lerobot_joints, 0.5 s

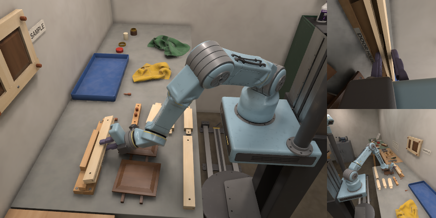R joints -48 58 -24 113 43 -55 -62, 636 224 52, 92 0 -39, 39 0 92, 21. Torso joints 583. Base. Camera 408 843 745, 3 -77 -63, -100 -6 2
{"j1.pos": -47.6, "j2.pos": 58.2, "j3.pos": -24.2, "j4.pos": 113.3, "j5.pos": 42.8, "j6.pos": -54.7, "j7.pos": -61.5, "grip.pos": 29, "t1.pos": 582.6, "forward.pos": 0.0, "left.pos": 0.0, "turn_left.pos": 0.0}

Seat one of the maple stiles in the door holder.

{"j1.pos": -47.1, "j2.pos": 47.8, "j3.pos": -24.3, "j4.pos": 115.0, "j5.pos": 34.0, "j6.pos": -31.9, "j7.pos": -72.5, "grip.pos": 1, "t1.pos": 582.3, "forward.pos": 0.0, "left.pos": 0.0, "turn_left.pos": 0.0}
